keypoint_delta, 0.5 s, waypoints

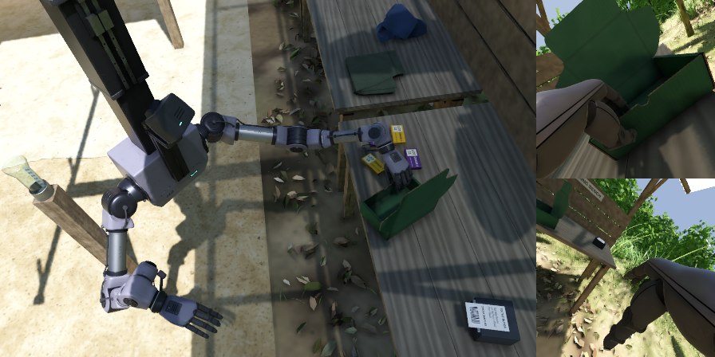R -328 1172 333, 40 91 -13, 86 -42 -28, 96, tips 15 -12 123, 26 105 124, 5 106 125, -16 106 122, -40 102 103. L 367 1288 860, 14 94 -31, -40 34 85, 26, tips 15 -27 124, 22 -68 125, 5 -69 125, -13 -69 122, -33 -70 109. Base. Camera 1346, -9 81 58, 99 11 0

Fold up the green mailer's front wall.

R500500500t500500500i500500500r500500500 L500500500505495488494505512t500495500i500509500m500510500r500510500l502509500 B500500500
